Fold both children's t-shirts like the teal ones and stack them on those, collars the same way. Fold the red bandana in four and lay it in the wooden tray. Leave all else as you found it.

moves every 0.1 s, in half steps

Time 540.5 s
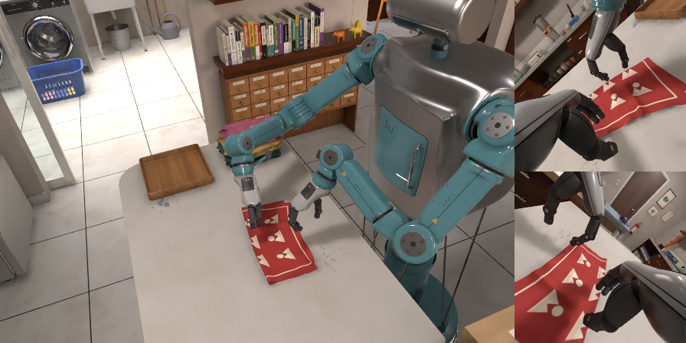C538 R485711467502600500514500401048t515516624i521578625m504578625e524668544 L523706456511599508588486545047t515485624i521422625m504422625e583681410

R490486507501508494500 L473492506502480506500
R488486508501510494500 L471492507502478506500
R485486510501512494500 L472494509503478508500
R483486511500512493500 L472494509501478509500
R483488511500514493500 L471494510502478511500
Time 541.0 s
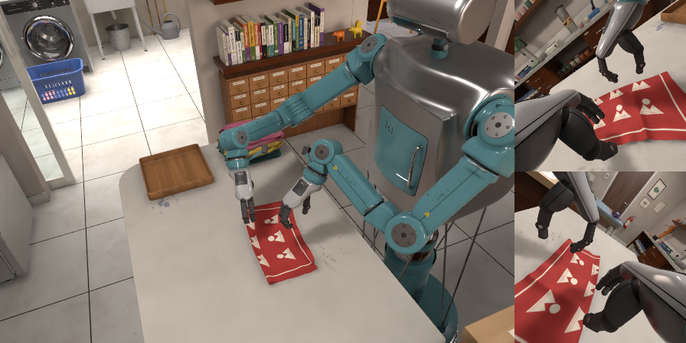C538 R482707469508600501504500400048t515515624i521578625m504578625e523666544 L515704458503599511578491561047t515485624i521422625m504422625e579680416

R483490511500516493500 L469494511502478511500e482488519
R482490512499516491500 L467494512502478511500e474482512
R480490513499516491500 L466494510502478511500e471478510
R482492512499516491500 L469498511502478511500e473478510
R483494511500516493500 L473498510500480512500e475476509
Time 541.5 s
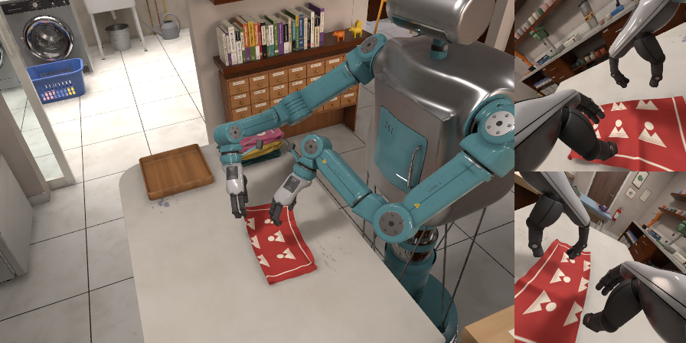C538 R477704472515599499489500401048t515515624i521578625m504578625e522664545 L506703461491599512565496576047t515485624i521422625m504422625e573675420

R486496512498514494500 L475498509499484510500e477478508
R485496510498510494500 L478498507500486507500e482482509
R488498508499508496500 L483500506502490506500e487486509
R492498505501508497500 L487498506501492504500e489486505
R496500505499506498500 L492500503499494503500e491490504
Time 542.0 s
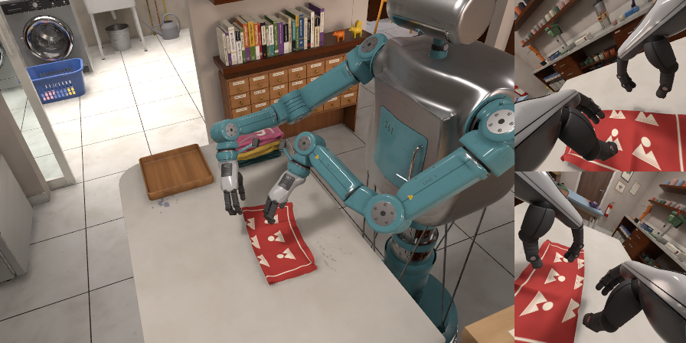C538 R474704474519598496480500402048t515515624i521578625m504578625e521663546 L501703463484598511557500582047t515485624i521422625m504422625e568671422

hold
hold
hold
L500500500 B499498503
B498493510
B496485521
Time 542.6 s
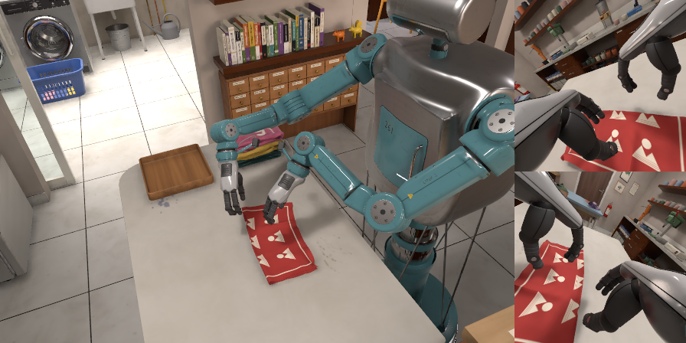C538 R474704474519598496481500402048t515515624i521578625m504578625e520664546 L501703462483598511555500583047t515485624i521422625m504422625e568670423

B494477533
B492470543
B491464552
B490458560
B489453567
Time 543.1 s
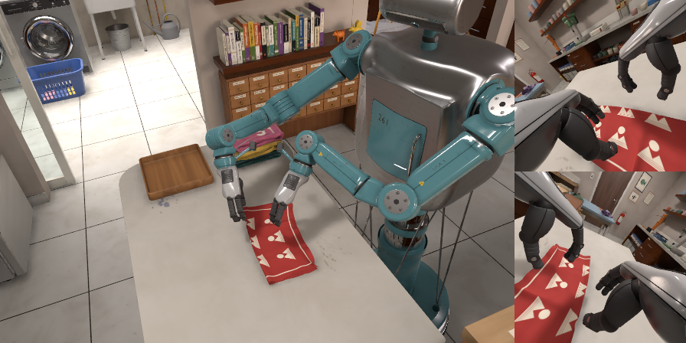C538 R477704467520598500498500400048t515515624i521578625m504578625e509664546 L505703460482598508540500592047t515485624i521422625m504422625e578670433

B489450572
B489448575
B488447577
B488447577
B488448575
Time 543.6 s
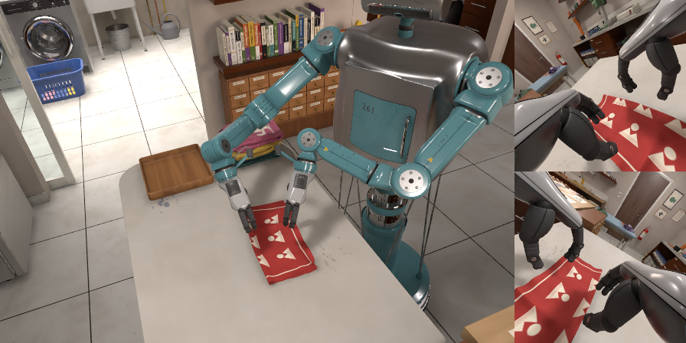C538 R483704456519598505527500404048t515515624i521578625m504578625e491664541 L512703458480598502512500599047t515485624i521422625m504422625e589670453

B489450572
B490453567
B490458560
B491464552
B493470544
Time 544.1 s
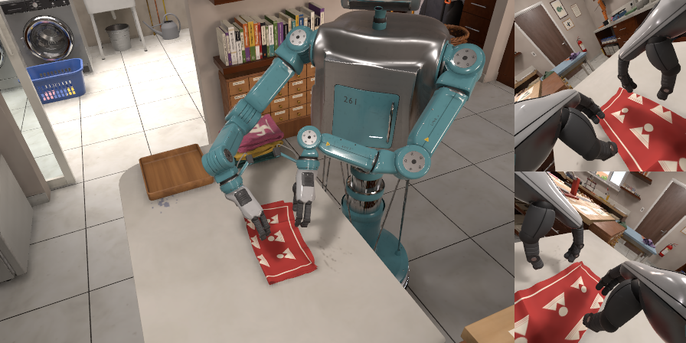C538 R490704449517598510550500413048t515515624i521578625m504578625e478664533 L517703458481598497488500599047t515485624i521422625m504422625e594670472

B494477534
B496485522
B498493511
hold
hold
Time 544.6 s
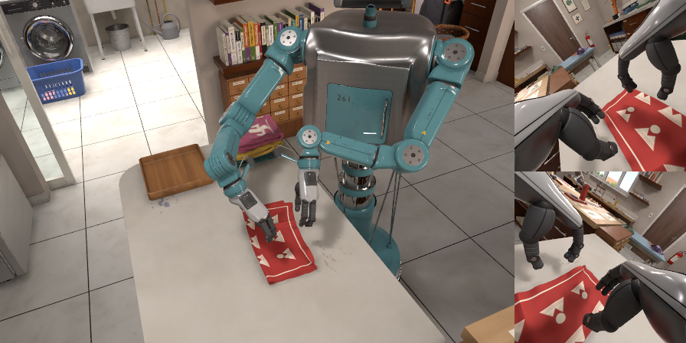C538 R492704447517598511556500417048t515515624i521578625m504578625e474664530 L519703458481598496480500598047t515485624i521422625m504422625e595670477

hold
hold
R497502502t500499500i500501500m500501500 L497502502t500501500i500499500m500499500
R496504505500502500500 L495506503500502500500e498494494
R491508508500504500500 L492510505500504500500m500499500e497490492
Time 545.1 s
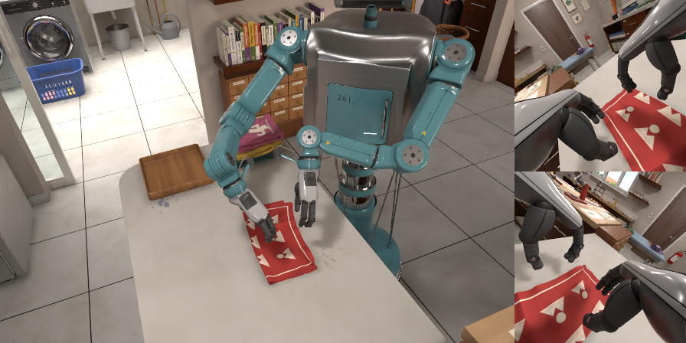C538 R492704447517598511555500417049t515515624i521579625m504579625e474664531 L519703458481598496481500598049t515485624i521421625m504422625e595670477

R489510512500506500500 L489512505500504500500e496490493
R489512512500508500500 L486514507500504500500e493492497
R487516513500508500500 L486518507500504500500e493494497
R487518513500506500500 L487520509501504502500e494494499
R489520512500506500500 L487522506501504502500e496494501
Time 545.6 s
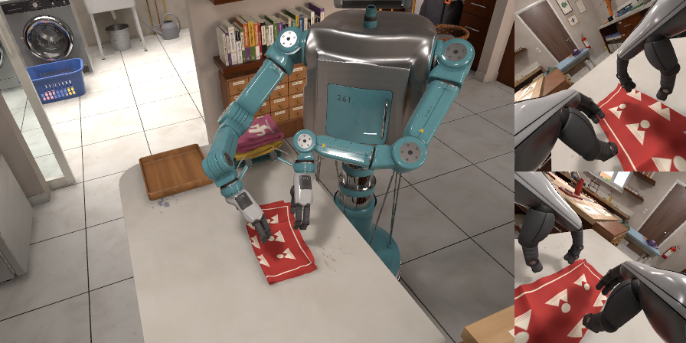C538 R489708450517598510550500414049t515515624i521579625m504579625e472666535 L515708460481598497484500599049t515485624i521421625m504421625e593668476

R490522511500506500500 L489522505500506500500e496494501
R489524509500506500500 L491524504e494496499
R491524508 L492524505500504500500e496496498
R492524505500504500500 L493526504e497496499
R493524504 L494524502501502502500e497496499
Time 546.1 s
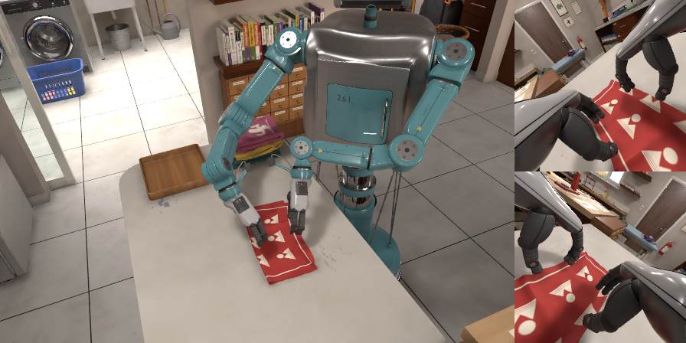C538 R486714453518598509546500411049t515515624i521579625m504579625e472668539 L513714461481598497488500599049t515485624i521421625m504421625e591666476

R494526506500502500500 L496526501e497498499
R495526503500502500500 L497524502500502500500e497496499
R497524502 L497522502e497496499
R498518501 L498516501
R500512500 L500512500
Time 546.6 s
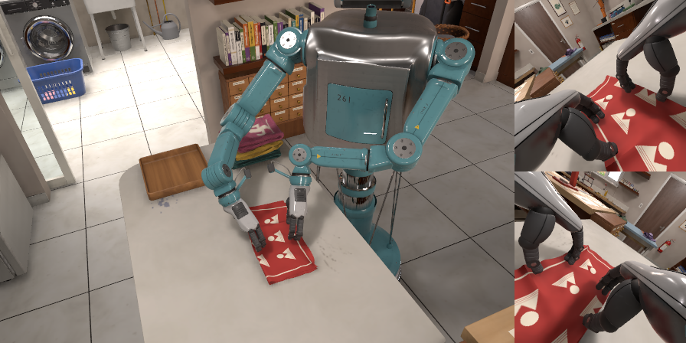C538 R485720453518598509545500411049t515515624i521579625m504579625e473670540 L512720461480598498489500599049t515485624i521421625m504421625e591666476

R500506500 L500506500
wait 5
L499500498
hold
hold
hold
R500502500 L500502500
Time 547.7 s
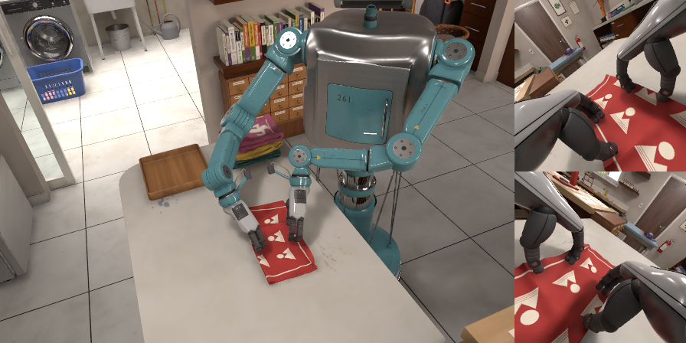C538 R485721453518598509545500411049t515515624i521579625m504579625e474670540 L512721461480598498489500599049t515485624i521421625m504421625e591666476

R503504501 L503504501497500499500
R504508499497500499500 L504504502
R506508501496500498500 L504504502497502499500
R504508502 L503504501497502499500
R503508501 L500504500
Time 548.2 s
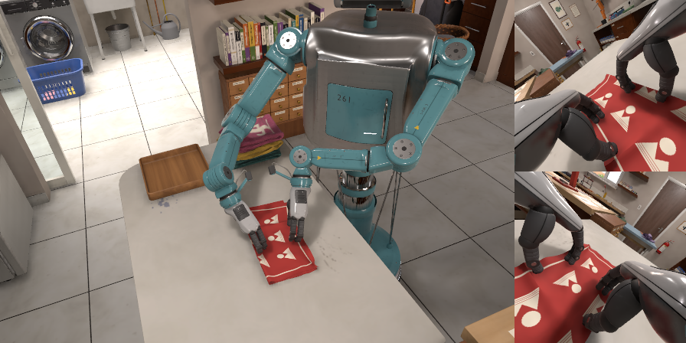C538 R486722454519598507545498411049t515515624i521579625m504579625e474671540 L512722461481598496490502599049t515485624i521421625m504421625e591666477

R500506500500500500500m501501501 L500504500
R501506502 L500504500
R501506502 Lm499499500
Rm500502501
L500504500
hold
Rm500503501
Rt500502500i500498500m500500501 Lt500498500i500502500m500502500
Rt500506500i500497500 Lt500494500i500503500m500501500
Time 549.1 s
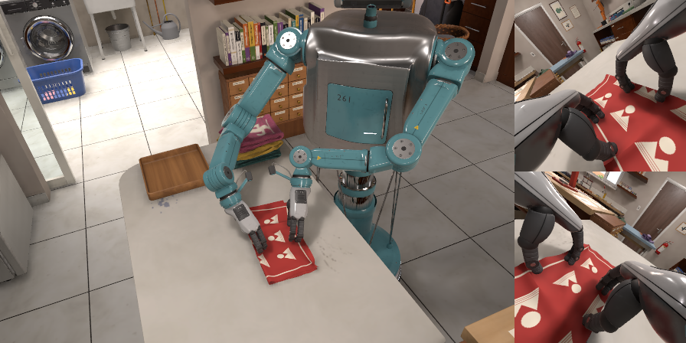C538 R486722453519598506545497411049t515514624i521579625m504578625e474672541 L512722461481598495490503599049t515485624i521422625m504421625e591667477

Rt500511499i500493499m500497500 L499506498t501489499i500507500m500503500
Rt501514498i500491499m500495499 Lt501486498i499509499m500505500
Rt501512498i500492499m500494499 L500504500t501487498i499509499m500506500
Rt500507499m500495500 Lt500492499m500506500
R499506503t499501500m500496501 Lt500498500i500502500
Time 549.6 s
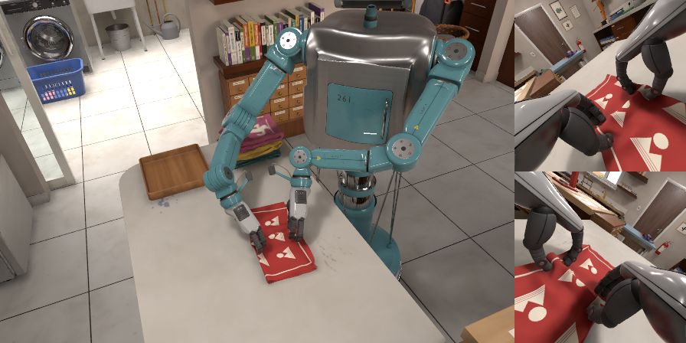C538 R486722453519598506545497411026t516530622i521568624m504573624e474672541 L512722461481598495490503599025t516470623i520433624m504427624e591667477

Rt499498501 L500506500t499502500m500503500
R499508503t500497501i500501501 Lt499503501
Rt500497501 Lt499503501i501499501
R499508503 Lt500503501m500501501
Rt500497501i500501500 Lt500503501i500498500m500500501
Rt500495501i500503500m500501501 Lt500506501i500497500m500499501
Rt500494501i500504500m500502501 Lt500507501i500495500m500498501
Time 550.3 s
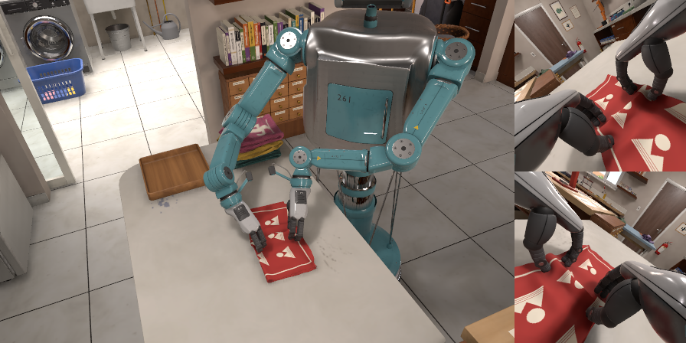C538 R486722453519598506545497411030t516526624i521570625m505571624e474672541 L512722461481598495490503599029t516474624i521431625m504429624e591667477

Rt499494500
Rt499495500m499503501 Lt499506500m500498501
Rt499497500i500498500m499501501 Lt499502500i500502500m500500501
Rt500503500i500498500 Lt499499500i500501500m500499501
R498506501t500509499i500496499m500499500 Lt500493499i500503499m500501500
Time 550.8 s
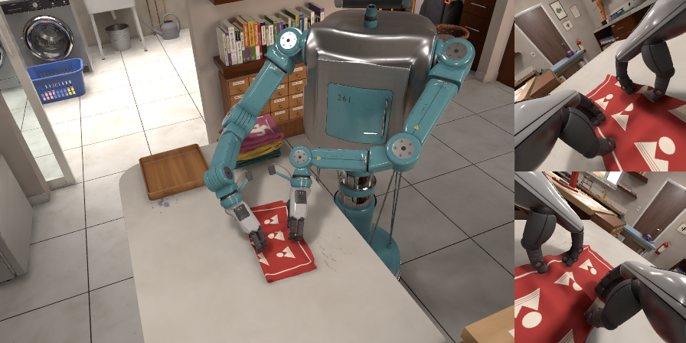C538 R486722453519598506545497411034t515522624i521571625m504571624e474672541 L512722461481598495490503599035t515478624i521428625m504428625e591667477

Rt501514498i500494499m500497500 Lt500489498i500505499m500502500
R498508501t501515496i500492498m500496499 Lt501485496i500508498m500504499
Rt501514496i500491498m500494499 L500504500t501481495i499511498m500506499
Rt501511496i499492498m500494499 Lt502482494i499511497m500507498
Rt500507498 L500504500t501486496i499509498m500507499
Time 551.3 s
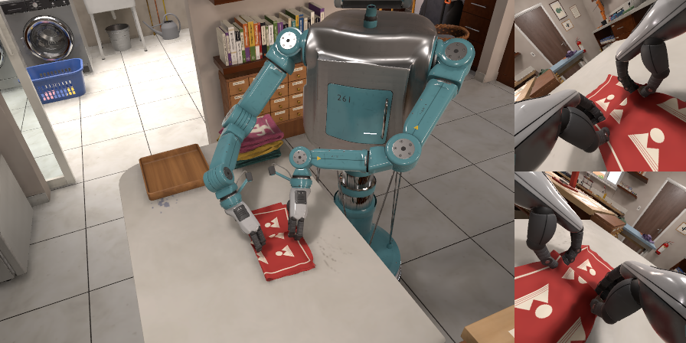C538 R486722453519598506545497411007t517541620i521561623m504566623e474672540 L512722461481598495490503599004t517457619i520440623m504434623e591667477

Rt500502500i500498500 L500504500t500495499i500505499
R499506503t499498502i500500501m500499501 L500504500t500500501i500503500m500502501
Rt499495502i500502501 Lt500503502i500502500
Rt499494503m500500502 Lt499505503i500500501m500500502
R499508503t499495502i500502501 L498506501t499505502i500499501
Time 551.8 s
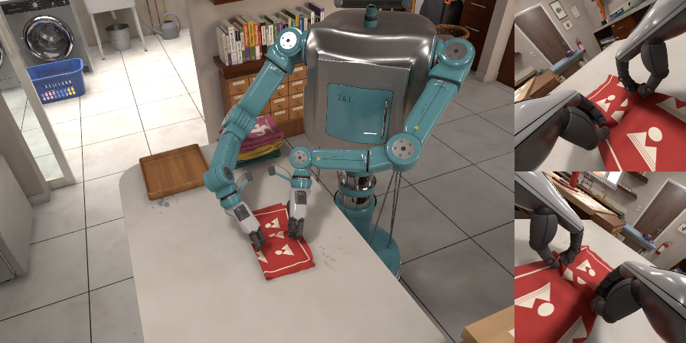C538 R486722453519598506545497411008t516539621i520561624m504563623e474672541 L512722461481598495490503599004t516458621i520441623m504438623e591667477

Rt499495502i501502501 Lt499506502i501498501
Rt500494501i501502501 L501506502t499508502i501496501m500498502
Rt500492502i500503501m500502502 L501506502t500510502i500496501m500497502
R499508503t500496501i500500501m500501502 Lt500506502i500499501m500499502
Rt500501500i500501500m500502501 Lt500504501
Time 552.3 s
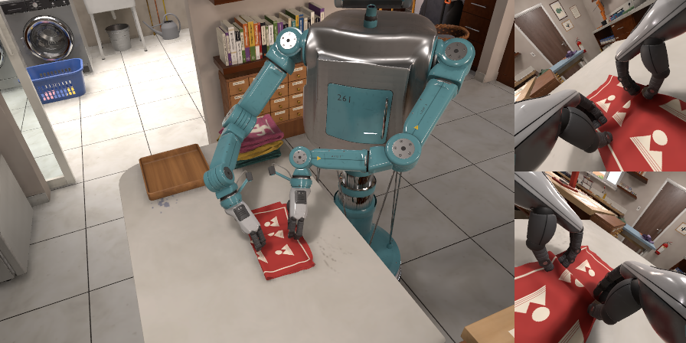C538 R486722453519598506545497411017t516532624i521564625m504563624e474672541 L512722461481598495490503599015t516468624i521437625m505438624e591667477

Rt500508499i500496499m500500501 L500506500t499503501i500501500m499499502
Rt500513497i500493498m500499500
R499508503t501514496i499492498m500497500 L501506502t499500500i500502500m499501501
Rt502517493i499489496m500495499 L501506502t500496499i500503499m500499500
Rt501511495i500492497 Lt501490497i500506498m500502499
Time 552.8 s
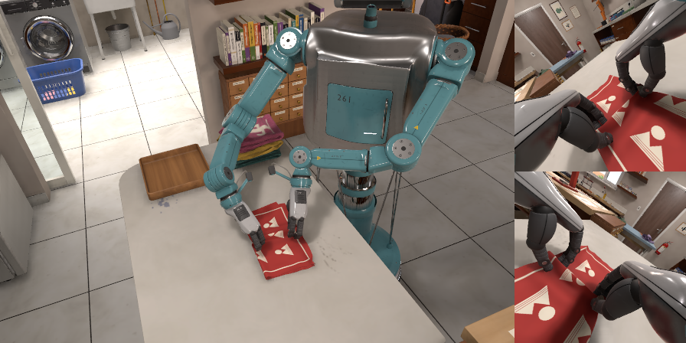C538 R486722453519598506545497411002t516543621i520558624m504561623e474672541 L512722461481598495490503599014t515468624i521439625m504438625e591667477

Rt500508497i500493498 Lt501486496i500508498m500503499
Rt501510496i500491498m500497500 Lt501486495i500508497m500504499
Rt502518492i499487495m500494499 Lt502482493i499511496m500506498
Rt502519491i499485494m500493498 Lt502480491i499514494m500507498
Rt502520491m500493498 L500506500t502480491
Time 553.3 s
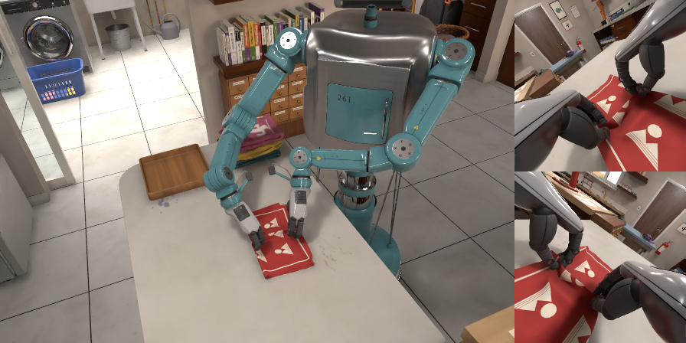C538 R487722453519598506545497411000t517543622i521558624m504558623e474672540 L512722461481598495490503599000t516458622i521444624m504442623e591667477

Rt502521490i499484493 Lt502480491i499515494m500506498
Lt502479490i499516493m501507498
Rm500494498
hold
Rt502521490i499483493 Li497516493
Lt502478489m500507497
hold
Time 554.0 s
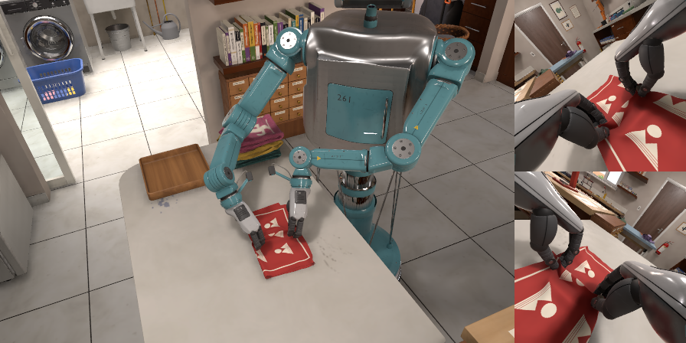C538 R487722453519598506545497411000t516544622i520558625m504557623e474672540 L512722461480598495490503599000t515458622i520444624m505443623e591667477

Rm500494498
Lt503478490
L502508499i500517493
Rt502522490
R497510502 Lm500507498
Ri500482493 Lt503477489
Rt503522489m501493497 Lm500508497
L500508500
Lt502477489
R498508501 L500506500
R498504501i499481492 L500502500
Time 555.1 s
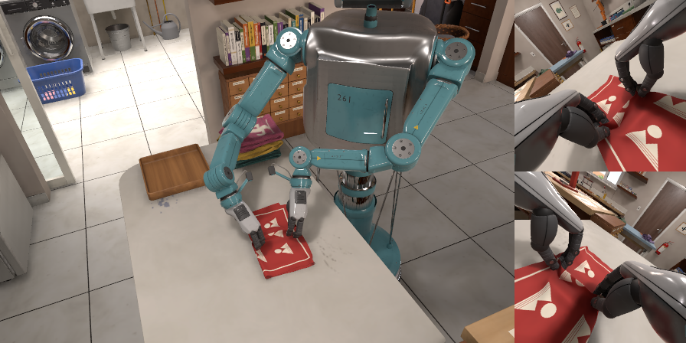C538 R487722453519598506545497411000t516544622i521558625m504557624e474672540 L512722461481598495490503599000t516458622i524445625m505444624e590667477

R498500501 L500498500
R497492502 L502490499
R498486501 L502484499i496517493
R498480501 L500478500
R498476501 L500476500
